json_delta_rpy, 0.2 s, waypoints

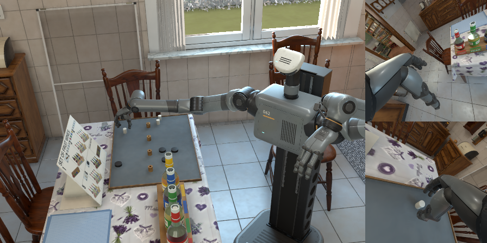R 296 -903 57, 0 0 -100, 34 -94 0, 53, tips 16 12 124, 27 81 125, 6 82 125, -13 40 67. L 461 298 459, 1 -1 -100, -99 17 -1, 96, tips 17 13 122, 29 -106 123, 6 -107 125, -18 -107 121. Base. Camera 1533 725 1321, -62 -58 -53, -66 75 -4

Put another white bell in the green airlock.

{"right": {"position": {"x": -1.1, "y": -0.1, "z": -14.9}, "rotation": {"roll": 0.0, "pitch": 0.4, "yaw": 0.0}, "grip": 0.37, "thumb": {"thumb_x": 0.0, "thumb_y": 10.2, "thumb_z": 0.0}, "index": {"index_x": -1.0, "index_y": -10.2, "index_z": 0.0}, "middle": {"middle_x": 0.0, "middle_y": -10.7, "middle_z": 0.0}, "ring": {"ring_x": -0.1, "ring_y": 0.0, "ring_z": 0.1}}, "base": {"forward": 0.1, "left": -0.2, "turn_left": 0.0}}
